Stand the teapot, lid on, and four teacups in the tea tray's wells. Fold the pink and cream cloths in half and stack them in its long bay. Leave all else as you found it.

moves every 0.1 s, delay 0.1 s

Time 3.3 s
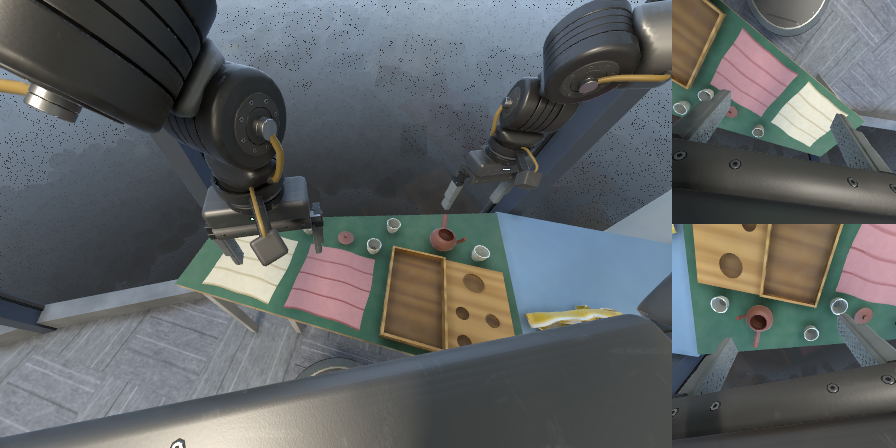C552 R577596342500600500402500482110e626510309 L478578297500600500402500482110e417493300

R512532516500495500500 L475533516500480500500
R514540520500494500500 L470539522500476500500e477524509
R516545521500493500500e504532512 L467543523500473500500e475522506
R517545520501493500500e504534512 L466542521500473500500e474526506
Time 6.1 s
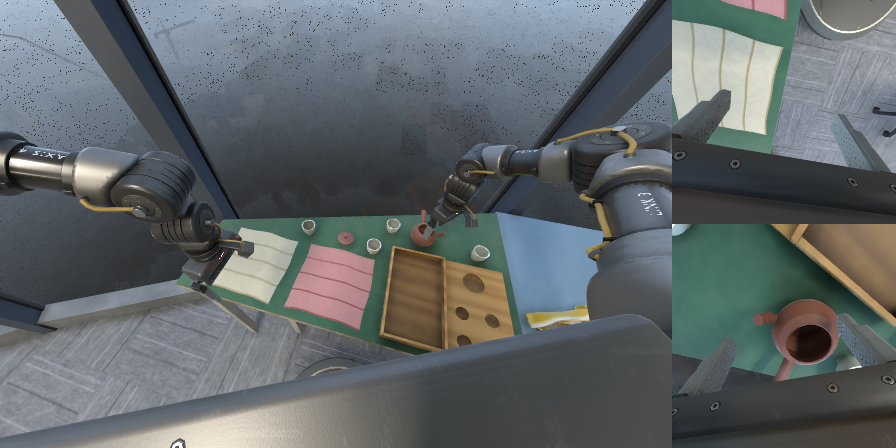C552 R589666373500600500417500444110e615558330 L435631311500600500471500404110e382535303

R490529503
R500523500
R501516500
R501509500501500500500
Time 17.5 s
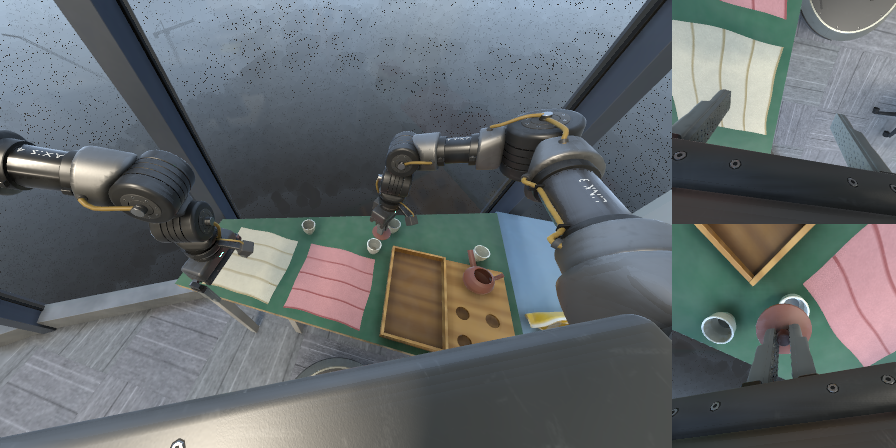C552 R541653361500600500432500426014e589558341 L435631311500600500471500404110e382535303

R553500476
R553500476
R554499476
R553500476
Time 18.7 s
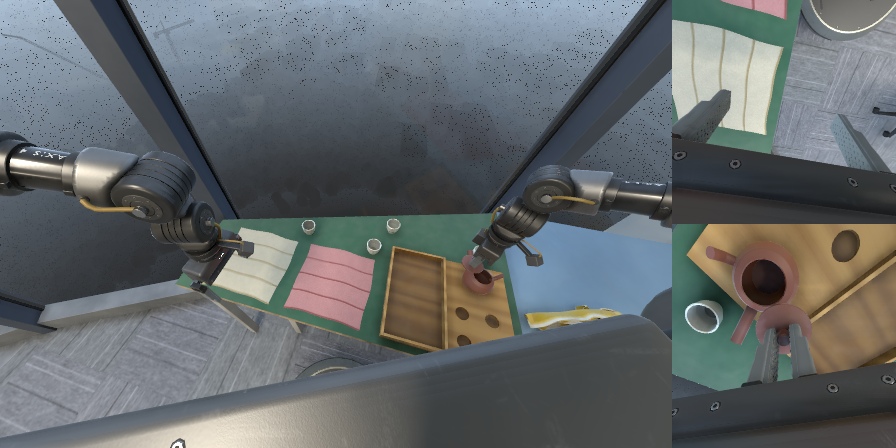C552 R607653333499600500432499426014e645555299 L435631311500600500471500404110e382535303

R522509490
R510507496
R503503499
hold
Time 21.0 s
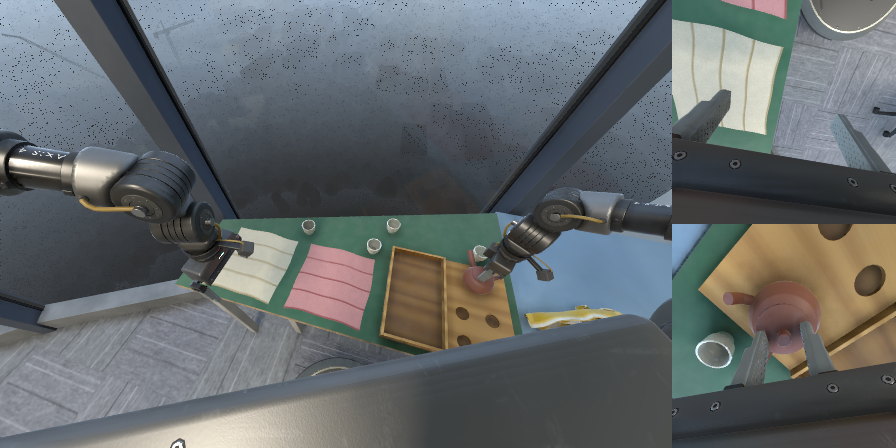C552 R616663329500600499432499426036e649558292 L435631311500600500471500404110e382535303

hold
hold
hold
R500500499
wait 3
R499491498500500500503
R498482494500500500513
R494476483
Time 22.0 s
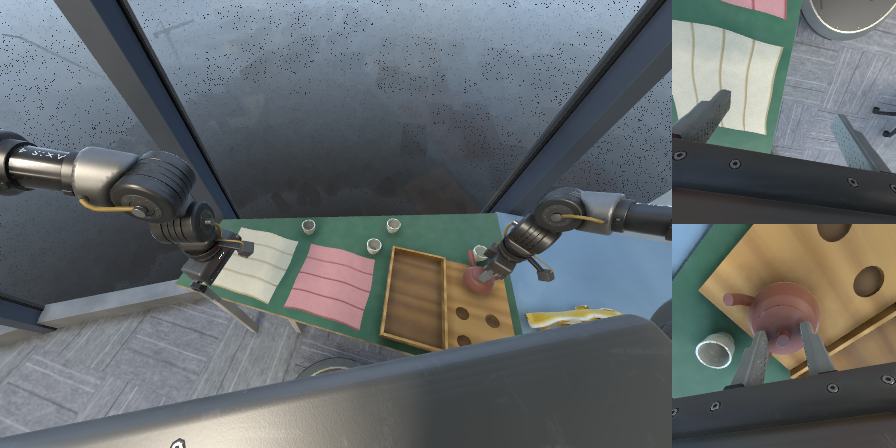C552 R616662329500600499432499426036e649558292 L435631311500600500471500404110e382535303

R490476470500500500527
R487483460
R486494457500500500512
R486504459
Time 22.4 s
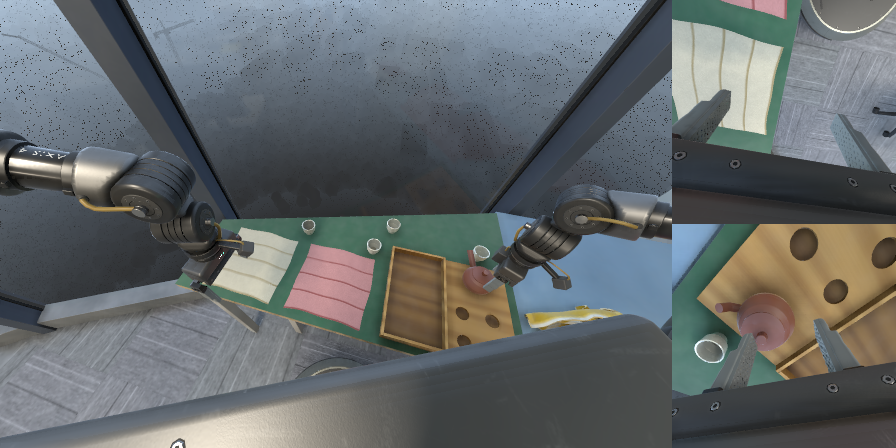C552 R612653318500600500432500426063e653555283 L435631311500600500471500404110e382535303

R488510465
R492514477
R496514489
R499510497
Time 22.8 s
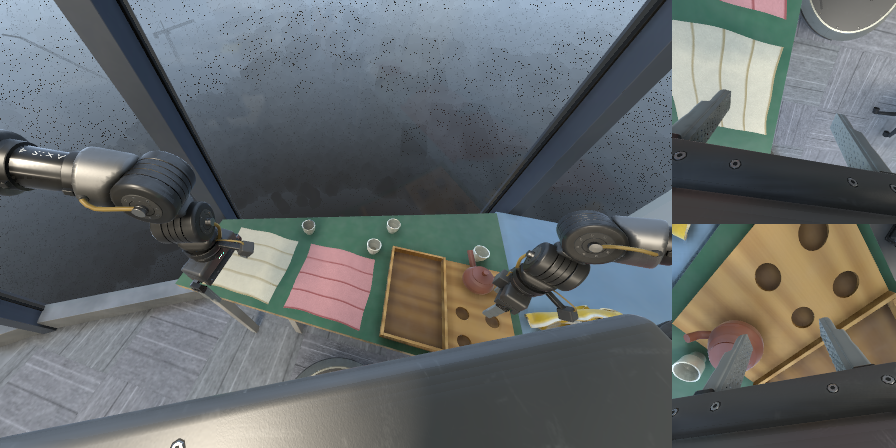C552 R608656304500600500432500426074e655557279 L435631311500600500471500404110e382535303

hold
R500500500
hold
hold
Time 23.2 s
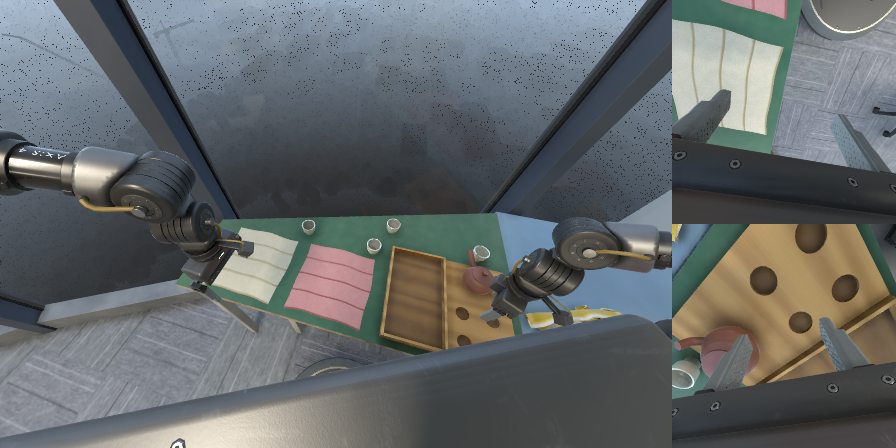C552 R607659303500600500432500426074e654557280 L435631311500600500471500404110e382535303

B501500502
B503500509
B505500519
B508500530
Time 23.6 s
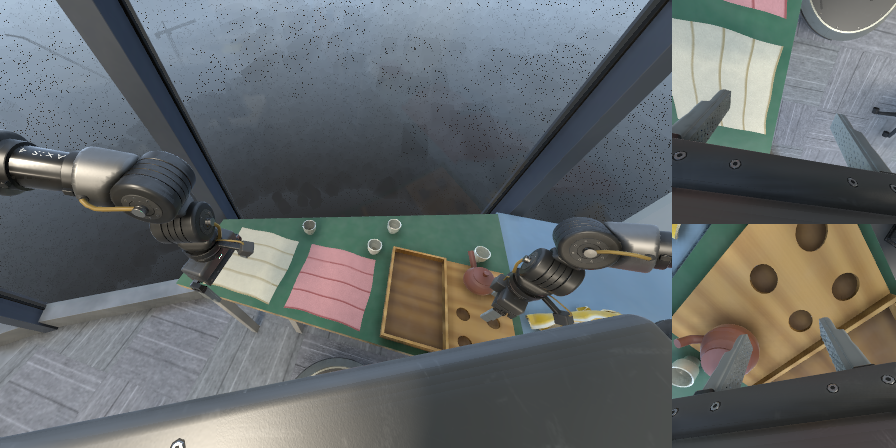C552 R607659303500600500432500426074e654557280 L435631311500600500471500404110e382535304

R498500501 B511500539
L498500500 B514501548
B516501555
R499499501 B518501561
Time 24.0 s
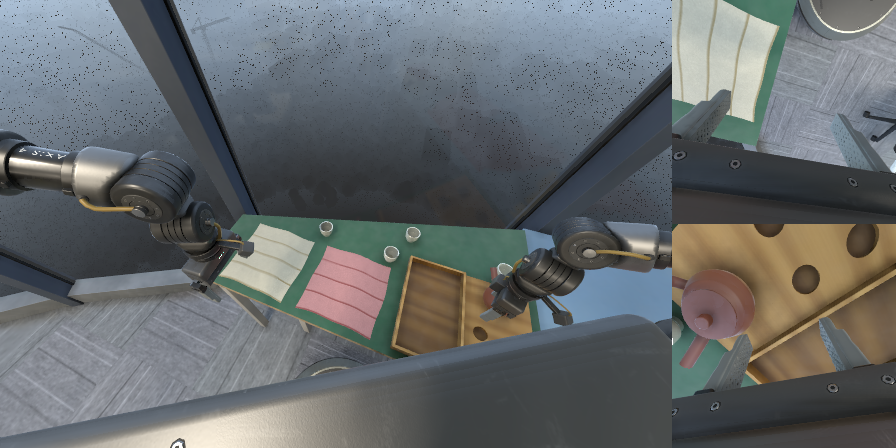C552 R607659303500600500432500426074e654557280 L435631311500600500471500404110e382535303

B519501566
B521501573
R499500500 B522502577
L498501500 B523502579
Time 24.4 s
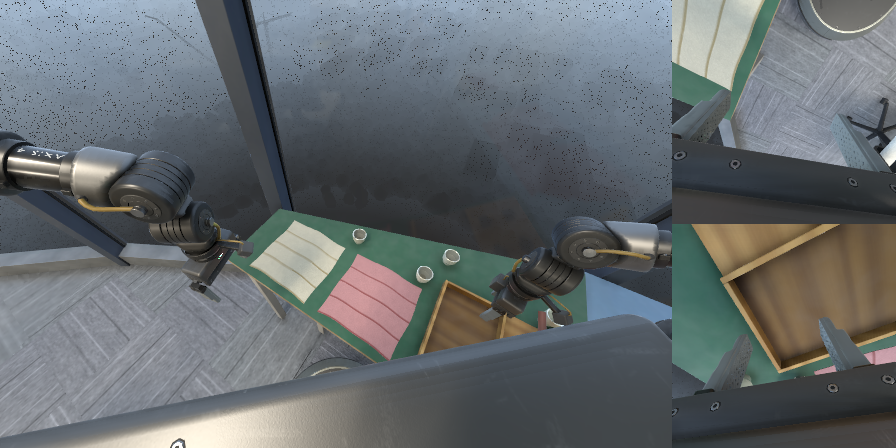C552 R607659303500600500433500426074e654557280 L435631311500600500471500404110e382535303

L498501500500499500500 B523502578
B523502578
B522502576
B522502575
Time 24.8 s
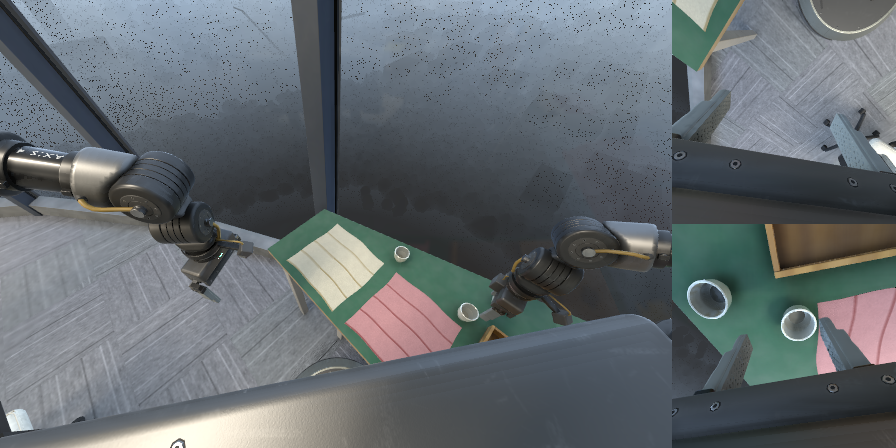C552 R607659303500600500432499426074e654557280 L435632310500600500472500404110e382535302

B521501570
B519501565
B517501560
B515501553
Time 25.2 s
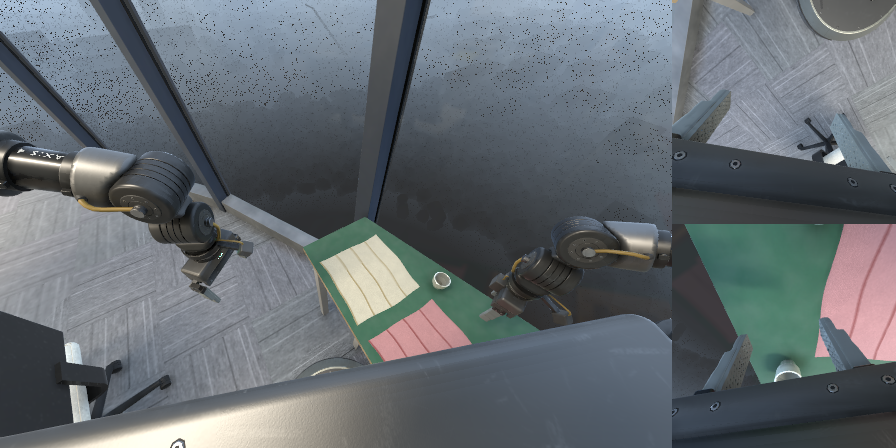C552 R607659303500600500432499426074e654557280 L435632310500600500472500404110e382535303

L501499499 B513501545
B511501536
B508501526
R501500499 B505500516
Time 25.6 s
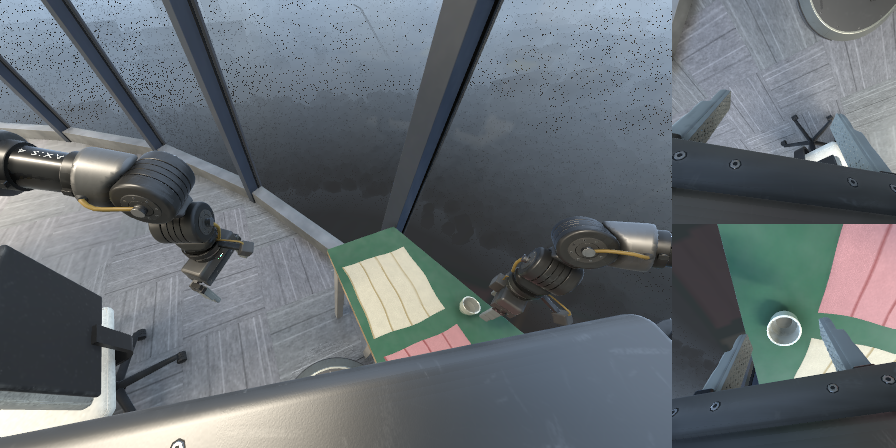C552 R607659303500600500432500426074e654557280 L435631311500600500472500404110e382535303

R502500498 L502499499500501500500
L502499499
hold
hold
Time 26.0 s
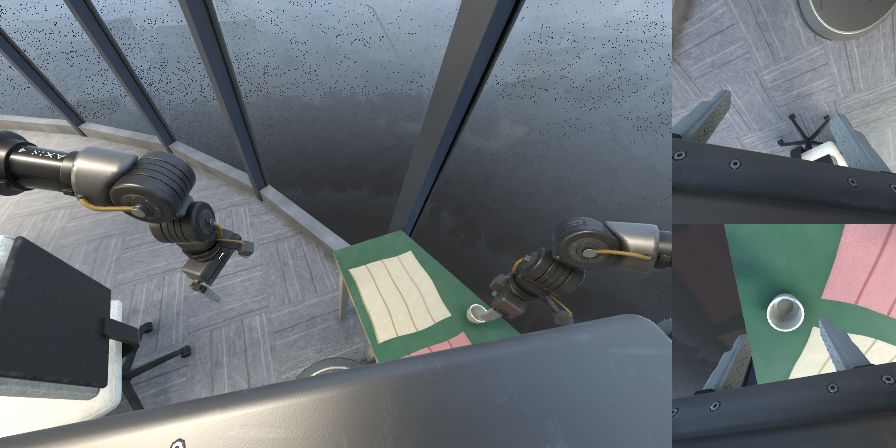C552 R607659303500600500432500426074e654557280 L436631311500600500471500404110e382535303

hold
R499510500
R499521499
R500530499
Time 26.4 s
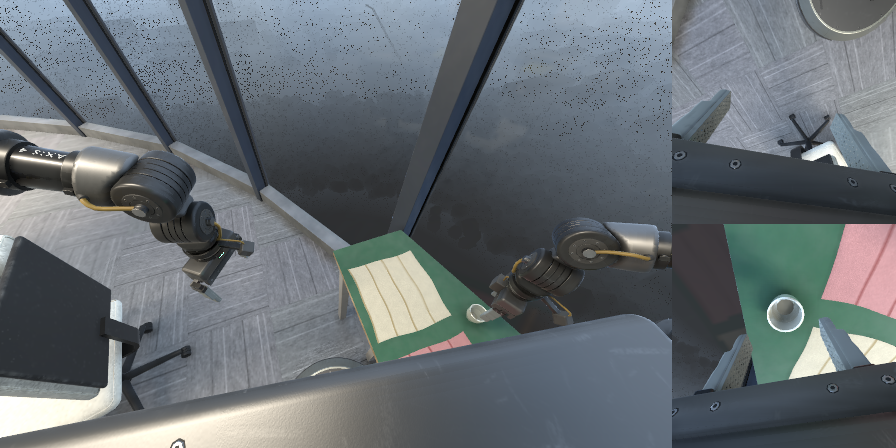C552 R607660303500600500432500426074e654558280 L436631311500600500471500404110e382535303

R500534499
R500529500
R500521500
R500514500
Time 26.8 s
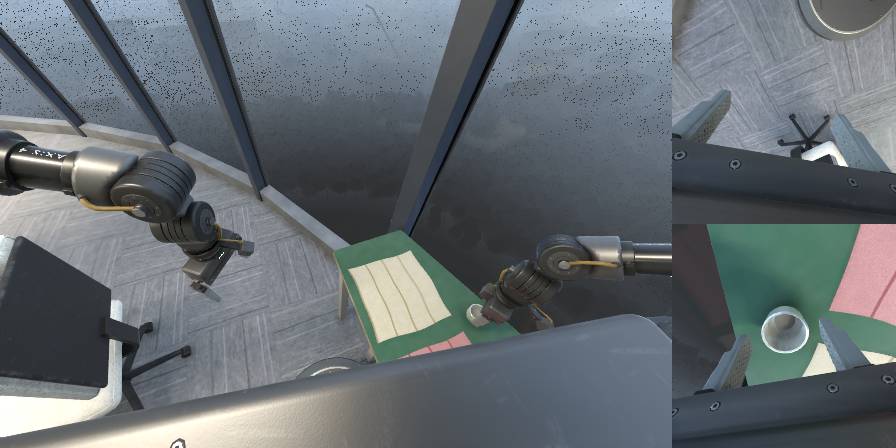C552 R607673303500600499433500426074e651563286 L435631311500600500471500404110e382535303

R500510500
R500506500
R500504500
hold
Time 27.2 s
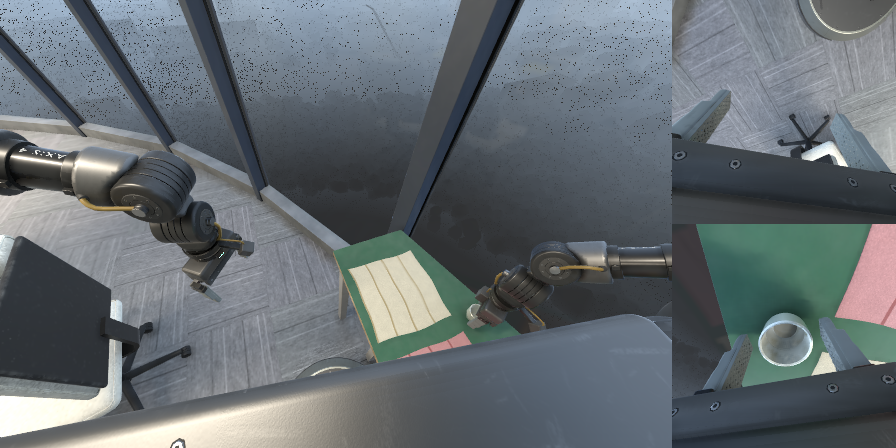C552 R607678303500600500433500426074e650565288 L435631311500600500471500404110e382535303

hold
hold
R500500500500500500472
hold
hold
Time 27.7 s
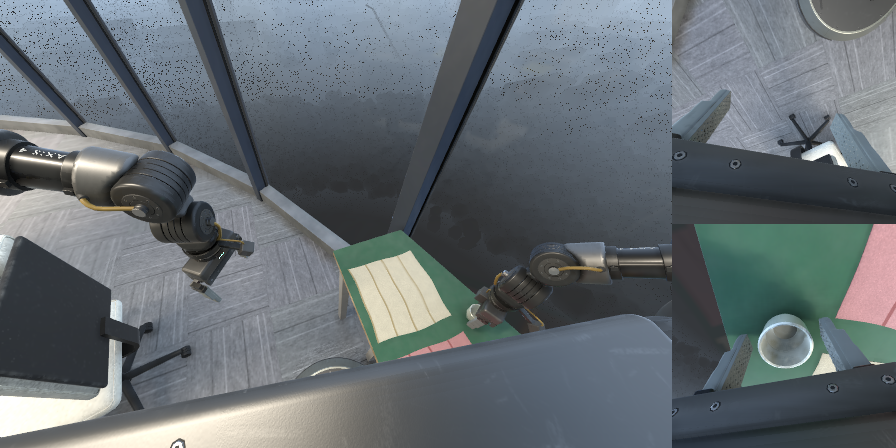C552 R607678303500600500433500426074e650565288 L435631311500600500471500404110e382535303

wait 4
R500499500500500500493
R500499500500500500504
hold
R499500499
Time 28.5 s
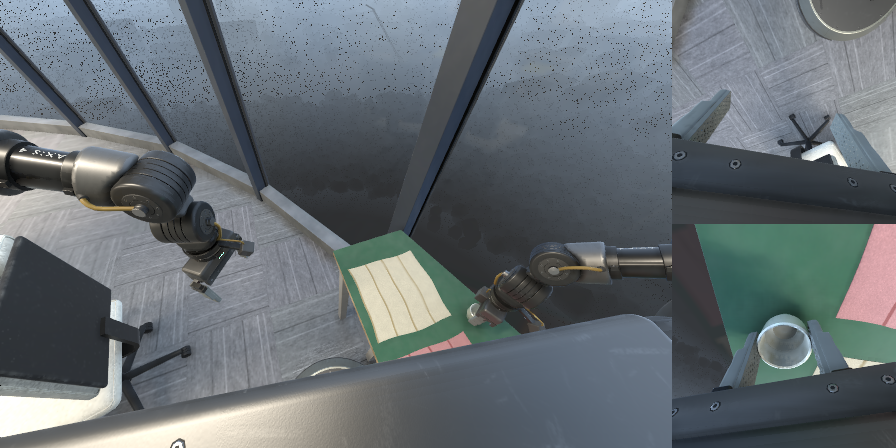C552 R607678303500600500433500426051e650565288 L435631311500600500471500404110e382535303

hold
hold
hold
R500490500
R499479501
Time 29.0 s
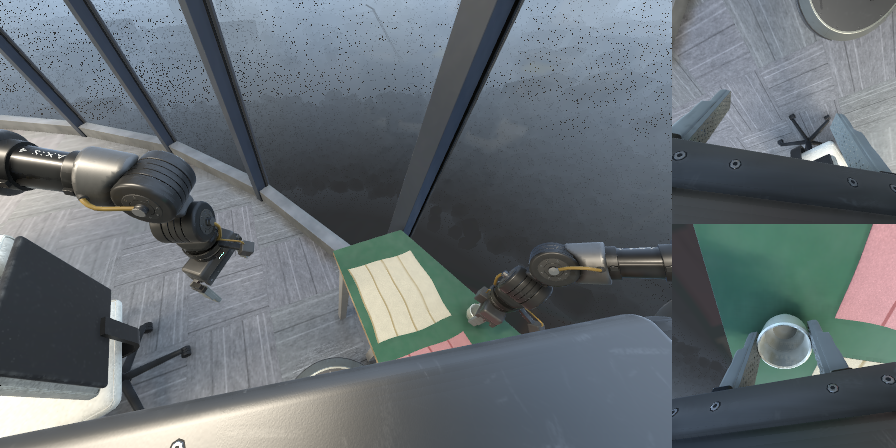C552 R607678303500600500433500426051e650565288 L435631311500600500471500404110e382535303

R494467501
R487460501
R476464504
R466475506e486498533
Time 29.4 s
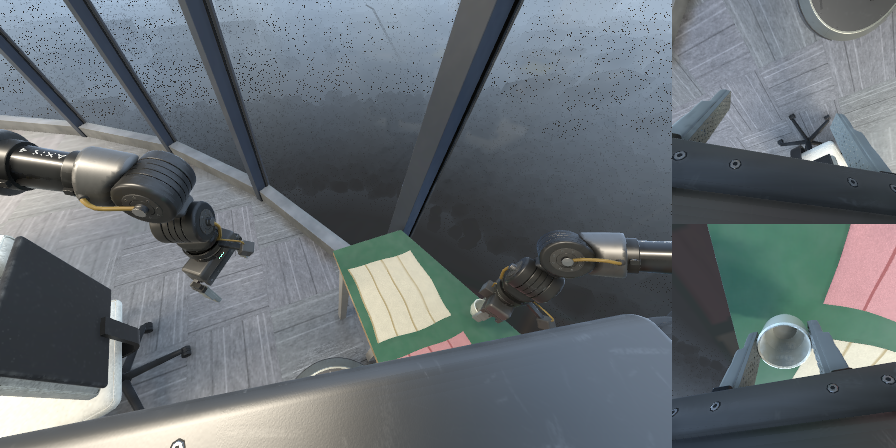C552 R605666303499600500432500426051e652561285 L435631311500600500471500404110e382535303

R460488507
R461498507
R471506504
R482509502
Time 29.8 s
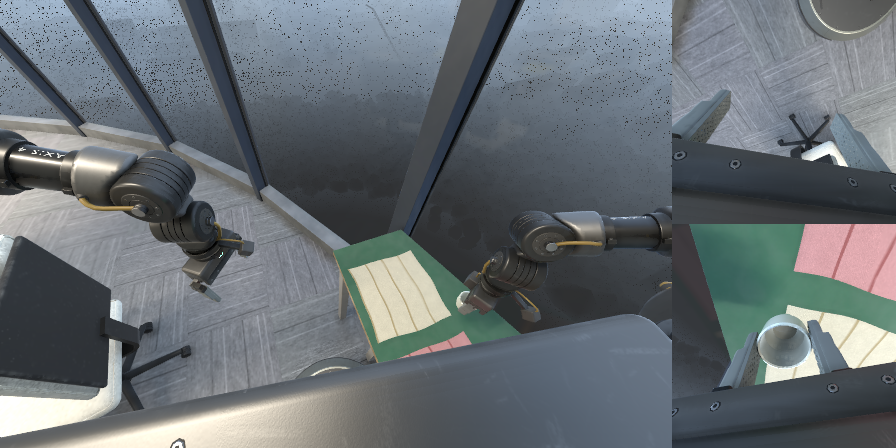C552 R590660305500600500432500426051e644562300 L436631311500600500471500404110e382535303

R493506500
R498502500
hold
hold
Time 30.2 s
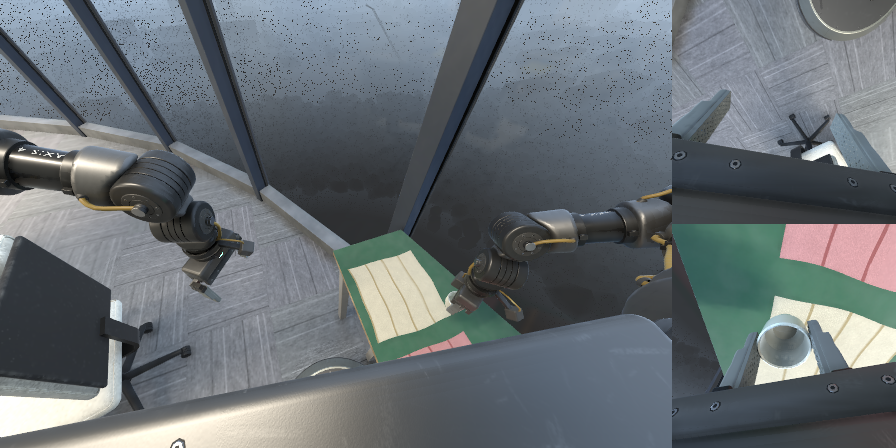C552 R585662306500600500432500426051e640564306 L435631311500600500471500404110e382535303

hold
B500500496
B500500490
B500500482
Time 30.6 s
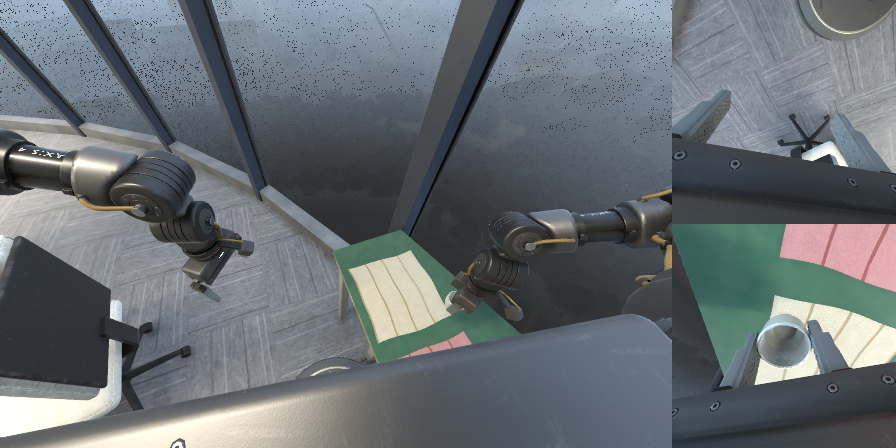C552 R585662306500600500432500426051e640564306 L436631311500600500471500404110e382535303

B500500475
R501500499 B500500468
L501500500 B500500462
B500500455
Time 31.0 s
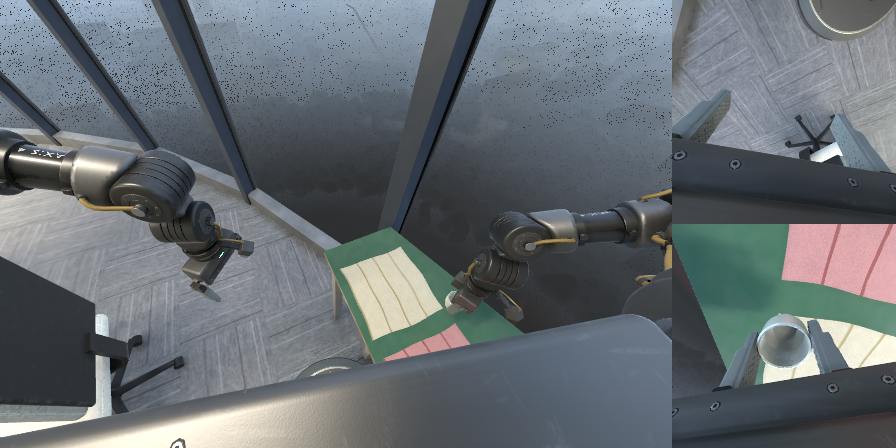C552 R585662306500600500433500426051e640564306 L436631311500600500471500404110e382535303

L501499500 B500500449
B500500444
B500500439
R501500499 L500500500 B500500433
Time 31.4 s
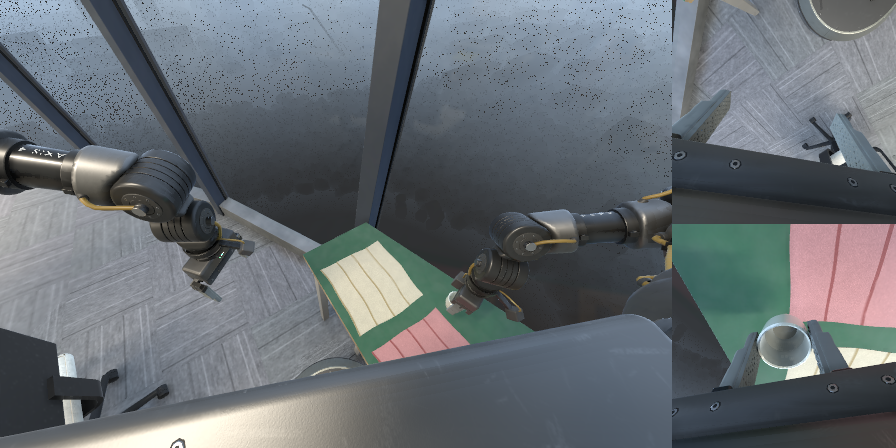C552 R586662306500600500433500426051e640564306 L436631311500600500471500404110e382534303

B500500430
L501500500 B500500427
B500500423
B500500420
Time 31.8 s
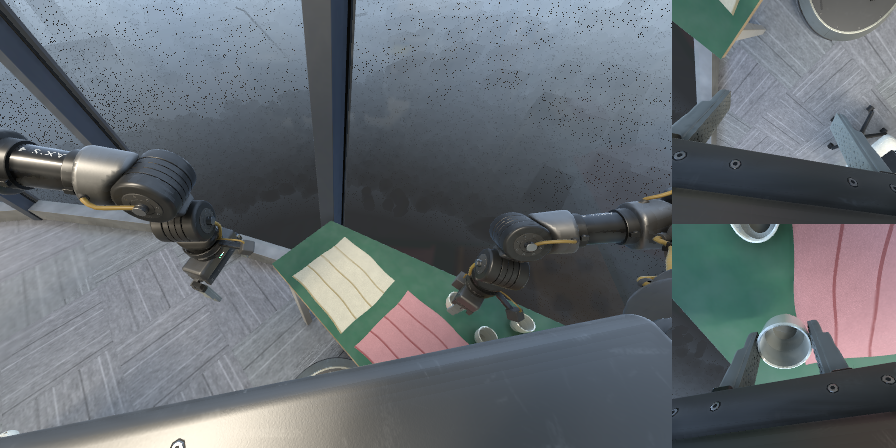C552 R586662306500600500433500426051e640564305 L436631311500600500471500404110e382535303

B500500418
B500500417
B500500415
B500500416
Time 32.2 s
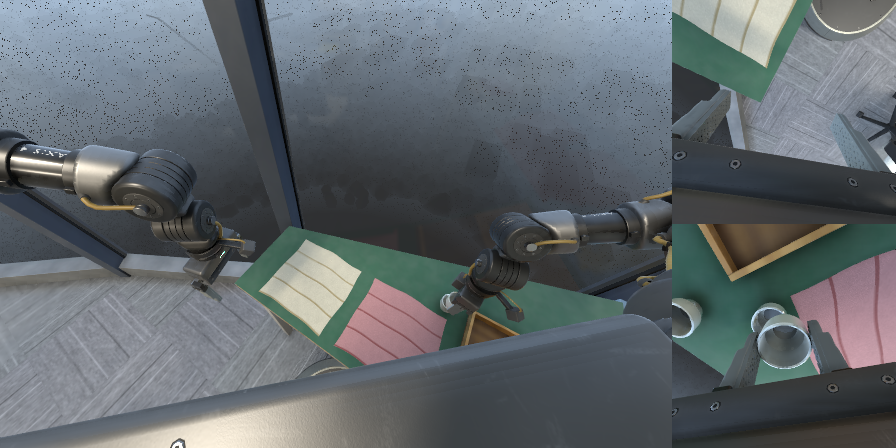C552 R586662306500600500433500426051e640564305 L436631311500600500471500404110e383535303

B500500418
B500500419
B500500420
B500500423
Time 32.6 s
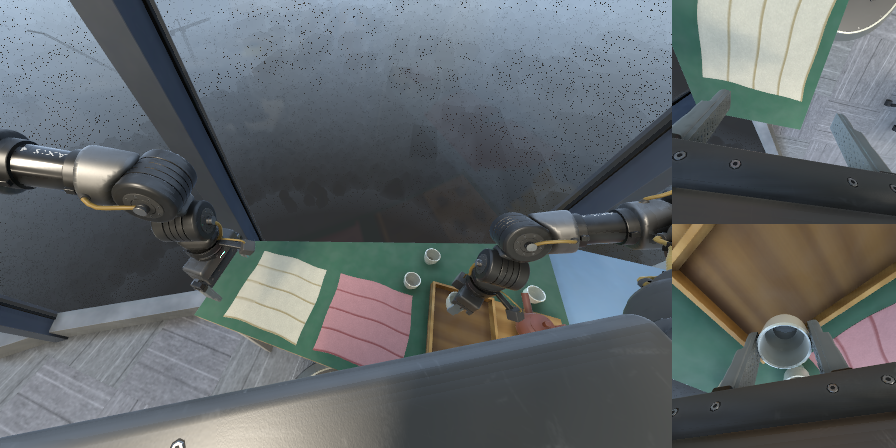C552 R586662306500600500433500426051e640564305 L436631311500600500471500404110e383535303

B500500425
B500500429
B500500434
B500500440
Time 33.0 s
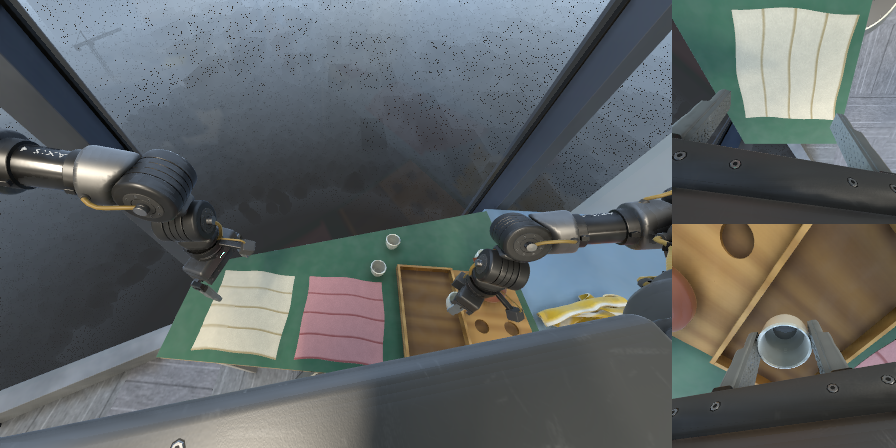C552 R586662306500600500433500426051e640564305 L436631311500600500471500404110e382535303

B500500444
L499500499 B500500450
R499500500 B500500456
B500500462
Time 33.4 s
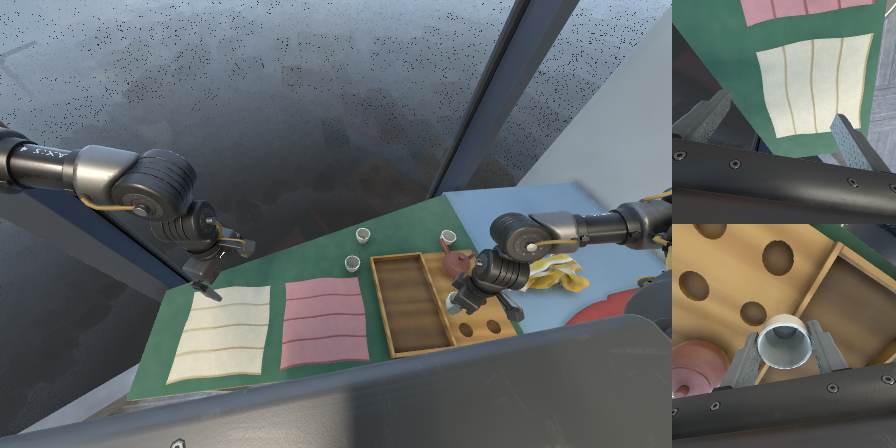C552 R586662306500600500433500426051e640564305 L436631311500600500471500404110e382535303

L499500500 B500500469
B500500475
R499499501 B500500482
L499500499 B500500490
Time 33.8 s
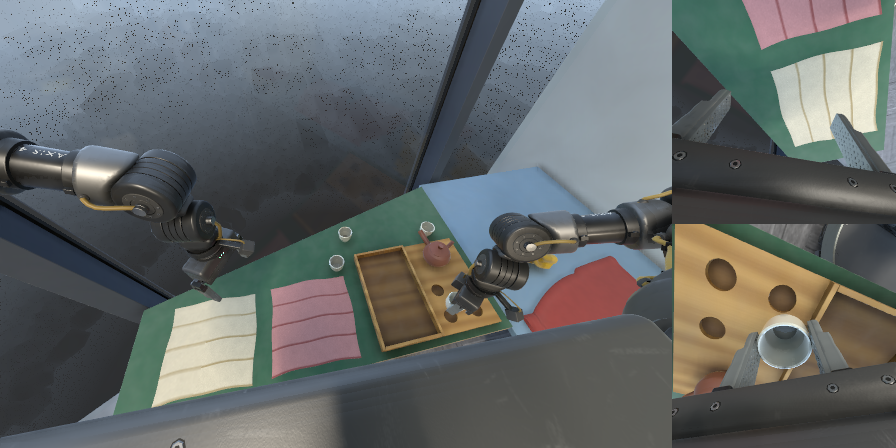C552 R585662306500600500433500426051e640564305 L436631311500600500471500404110e382535303

hold
hold
R502510497
R504521494
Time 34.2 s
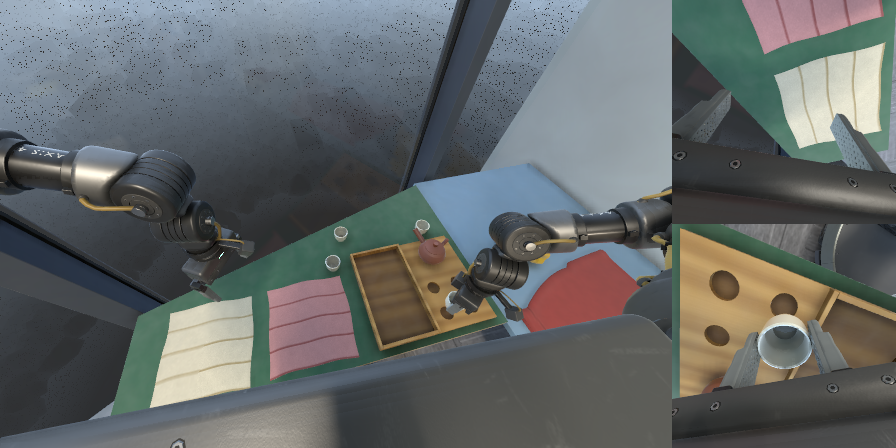C552 R585662306500600500433500426051e640564306 L436631311500600500471500404110e382535303

R505527494
R503525497
R501520498
R500514499
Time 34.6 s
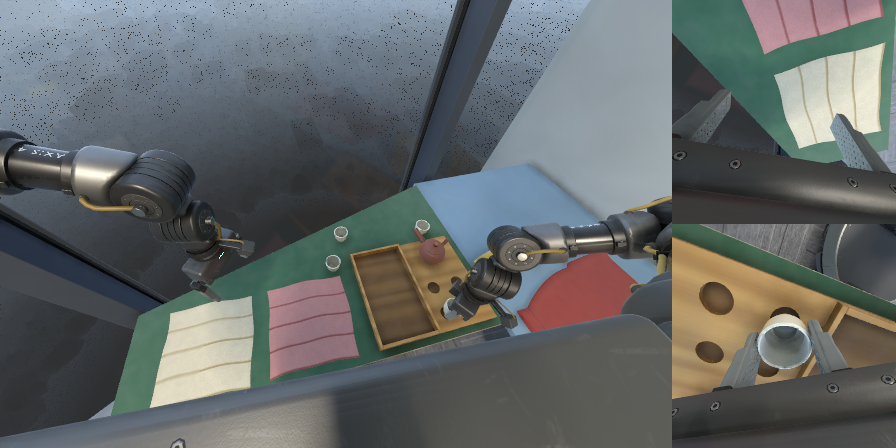C552 R587672304500600499433499426051e640569304 L436631311500600500471500404110e382535303

R499508500
R500505500500500500515 L500500500
hold
hold
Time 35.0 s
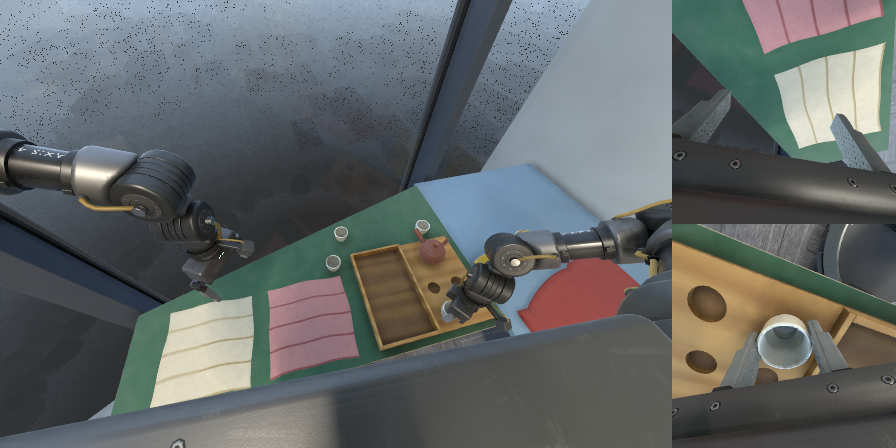C552 R587676304500600500433500426051e640572304 L436631311500600500471500404110e382535303

hold
hold
hold
R500488500
R500474502500501500500
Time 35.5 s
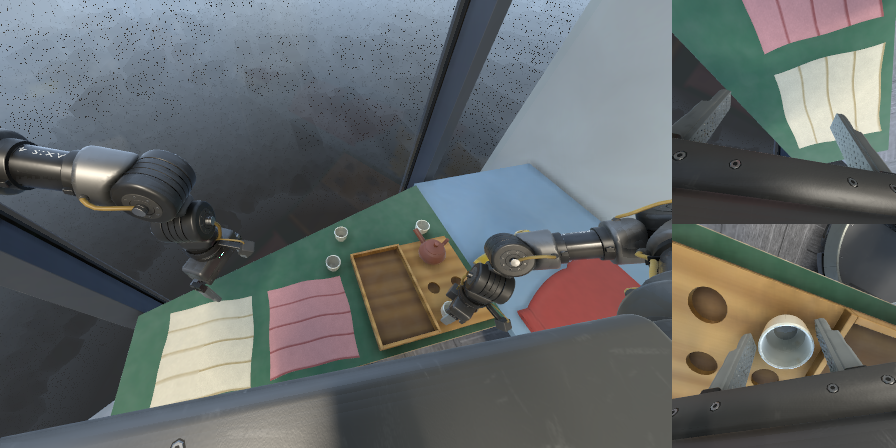C552 R587676304500600500433500426066e640572304 L436631311500600500471500404110e382535303

R500460507500502500500
R501454513500503500500e504472501
R506456524500505499500
R512463534500508499503
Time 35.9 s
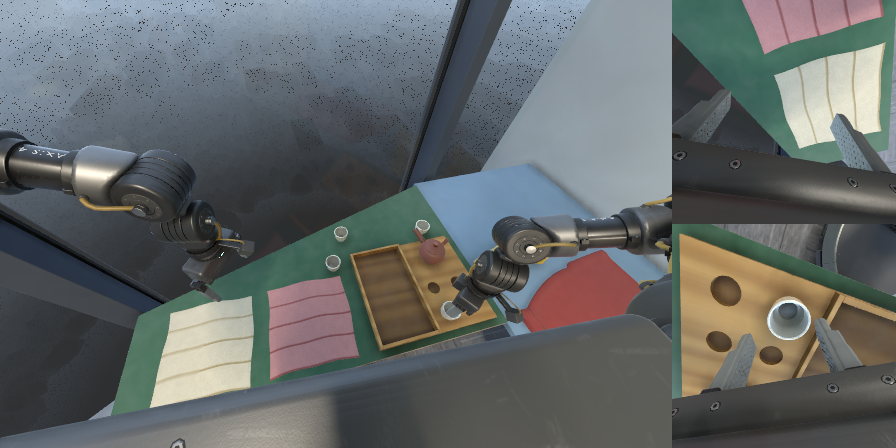C552 R587662307499600500431499428066e642564303 L436631311500600500471500404110e382535303

R518477543500510500500
R523489547500511500504
R524497550500511500500
R521499551500511500500
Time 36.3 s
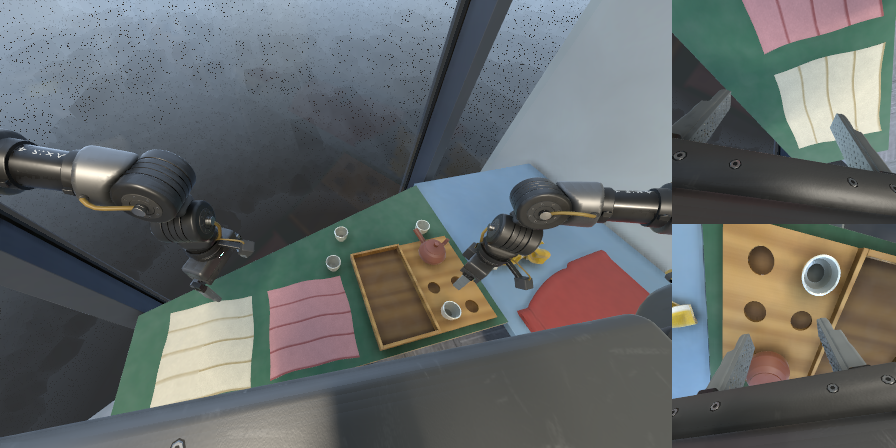C552 R594651323500600500422500438070e644556301 L436631311500600500471500404110e382535303

R514500553500512500500e488497518
R507500555500513499503e481495527
R496500554501513499500
R487500553501512499500
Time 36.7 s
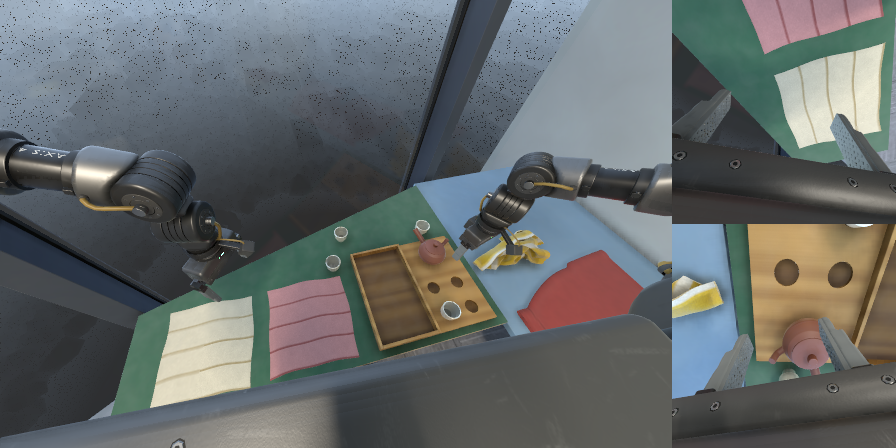C552 R600651345499600499412499452073e639555308 L436631311500600500471500404110e382535303

R479500551501512500500
R475502548500511500500
R473506548500511500500
R475512546501511499503
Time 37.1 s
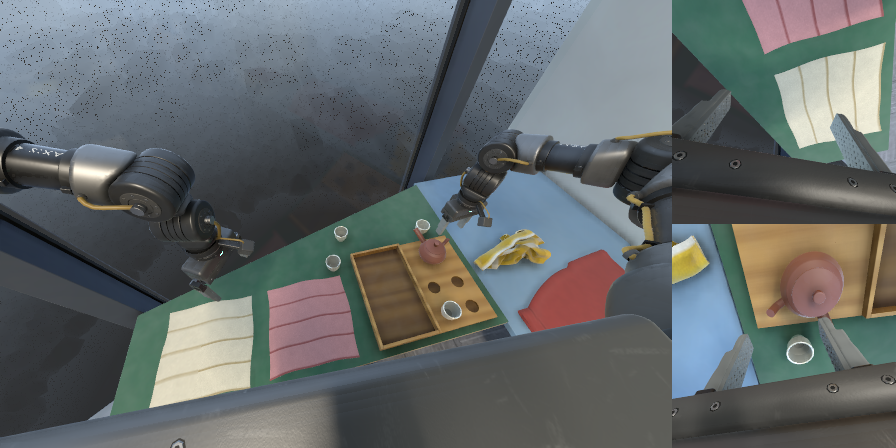C552 R592651366499600499405499468073e626556322 L436630311500600500471500404110e382534303

R481522541501510499500
R488531532501508500500
R495530519e473517512
R500524509501502500500
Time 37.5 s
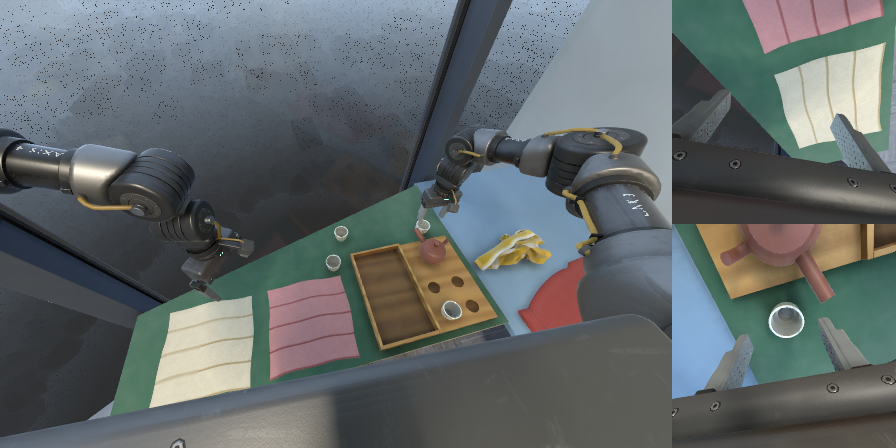C552 R584659382500600499402500481073e608563333 L436631311500600500471500404110e383534303

R502513502
R501505499
hold
hold
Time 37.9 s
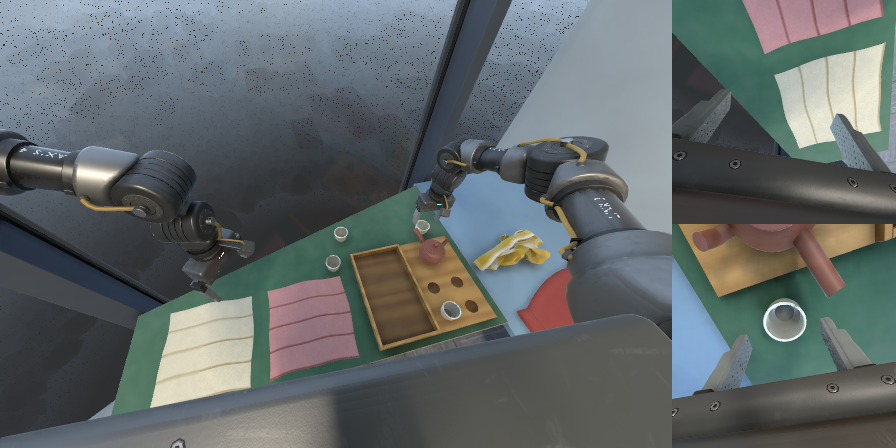C552 R584667385500600500401500483076e603567335 L436631311500600500471500404110e382535303

hold
hold
hold
R500509499
R500519499
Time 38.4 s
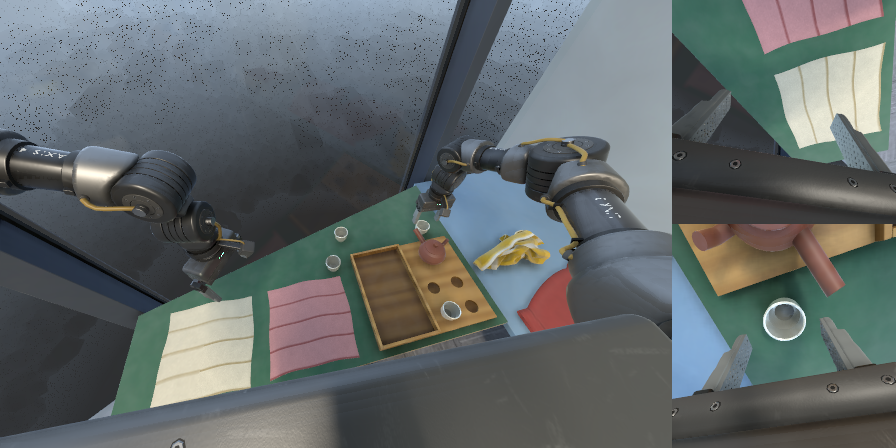C552 R584667385500600500401500483076e603567335 L436631311500600500471500404110e382535303

R500523499
R500521500
R500516500
R500511499
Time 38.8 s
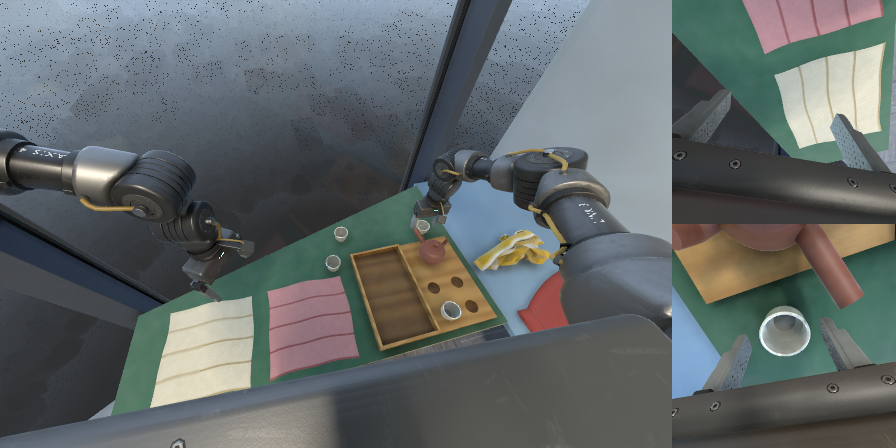C552 R584675384500600500401500483076e600572335 L436631311500600500471500404110e382535303

R499507500
R500505499
R500503500
hold
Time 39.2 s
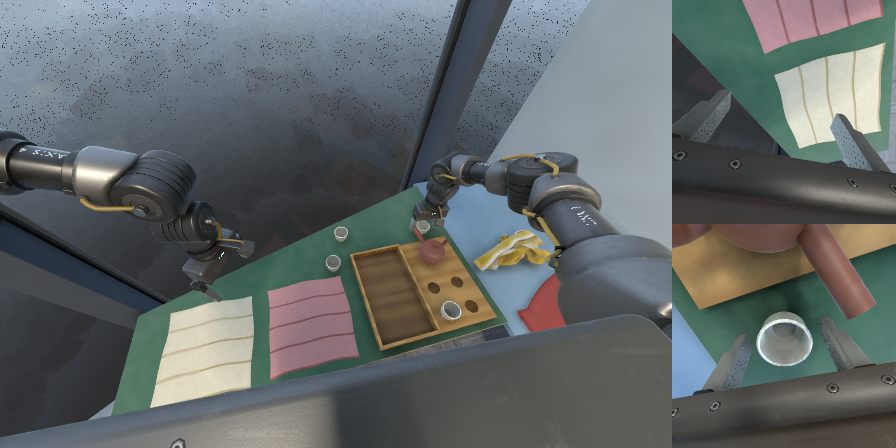C552 R584678384500600500401500483076e599575335 L436631311500600500471500404110e382535303

hold
R500499500500500499470
hold
hold
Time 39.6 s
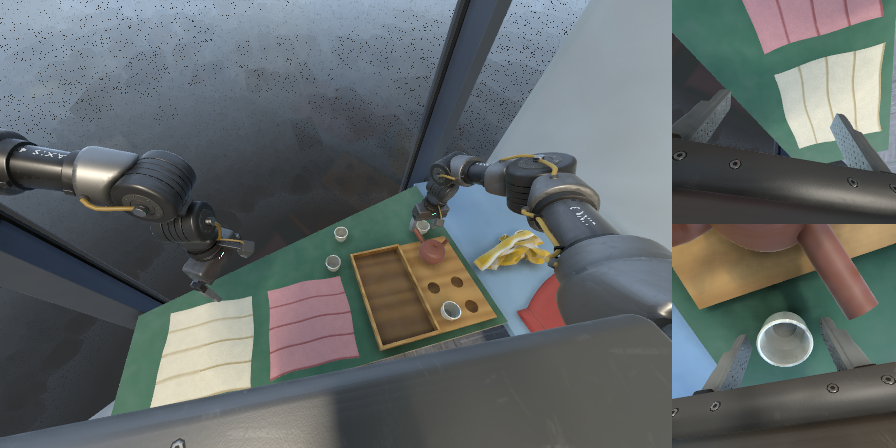C552 R584678385500600500402500483076e598575335 L436631311500600500471500404110e382535303

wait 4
R500500499500500500494
hold
hold
hold
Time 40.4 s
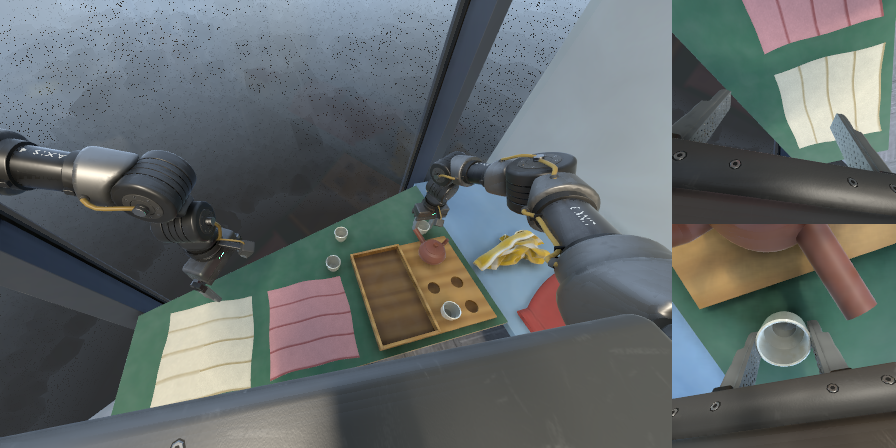C552 R584678384500600500402501483050e599575335 L436631311500600500471500404110e382535303

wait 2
R500487500
R500472499
R500456498
R500449494499499500500
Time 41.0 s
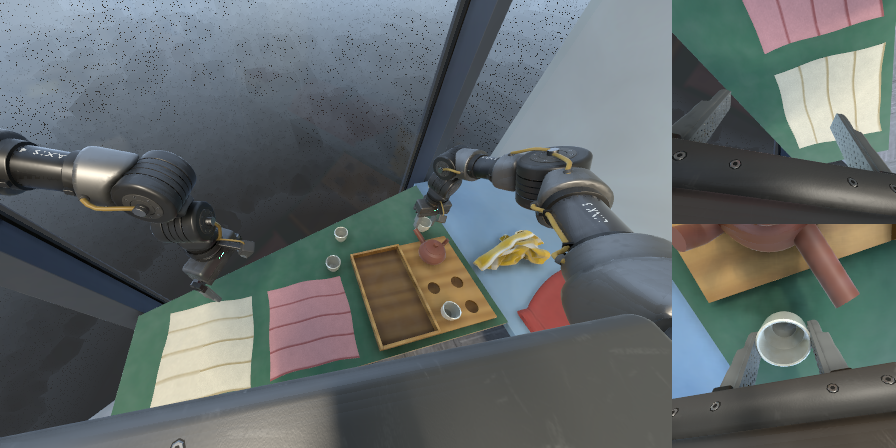C552 R584671384501600500401501483050e601572335 L436631311500600500471500404110e382535303

R499448486499497501500e525466493
R498454476500496500500e530469487
R498472461500494500500e534480481
R498489449499492500500e534491477
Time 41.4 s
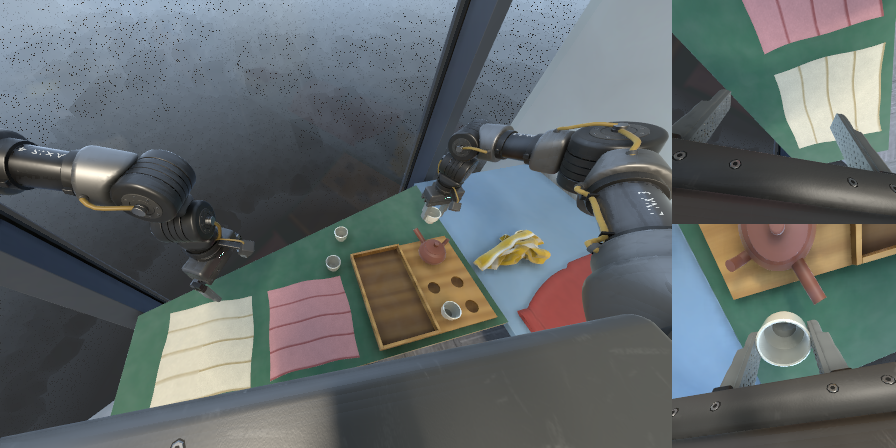C552 R583651377501600501402501479050e612558332 L436631311500600500471500404110e382534303

R498499443499491501500e531498478
R498501442499491501500
R497502441499491500500
R497505441499491500500
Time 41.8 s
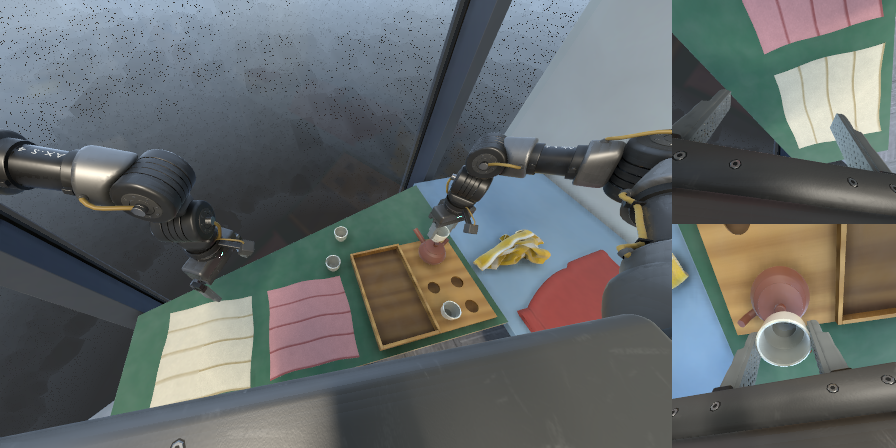C552 R583650355500600501406500467050e625556322 L436631311500600500471500404110e382535303

R497511443499491500500
R497518446499492500500
R497528455499493500500e506515492
R498535466500495500500e502518495
